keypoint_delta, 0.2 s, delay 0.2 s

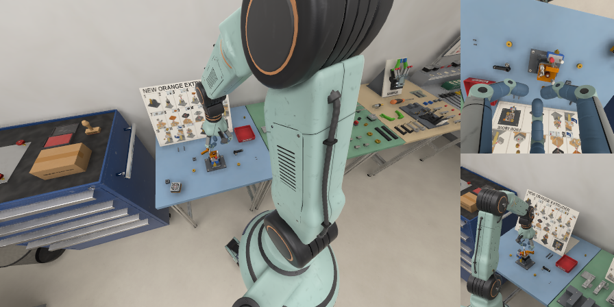R -58 526 427, 0 100 2, -100 0 7, 18, tips 0 -23 133, 12 7 133, -12 7 133. Base. Camera 678, 0 82 58, 100 0 0

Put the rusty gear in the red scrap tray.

R481504488496501497507501499t500507500i499500499m501500499 B500500500
